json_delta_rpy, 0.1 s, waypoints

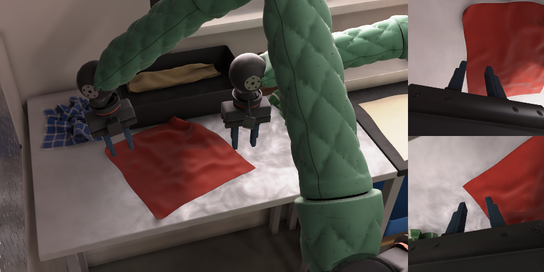R 597 333 78, 0 0 -100, -14 99 0, 36. L 609 638 75, 0 -16 -99, 28 -95 15, 35. Camera -356 519 943, 75 -7 -66, -9 -100 0

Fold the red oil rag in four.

{"right": {"position": {"x": 1.3, "y": 0.0, "z": -1.2}, "rotation": {"roll": 0.2, "pitch": -0.3, "yaw": -0.4}}, "left": {"position": {"x": -23.5, "y": -18.4, "z": -0.8}, "rotation": {"roll": 1.2, "pitch": 1.0, "yaw": 12.1}}}
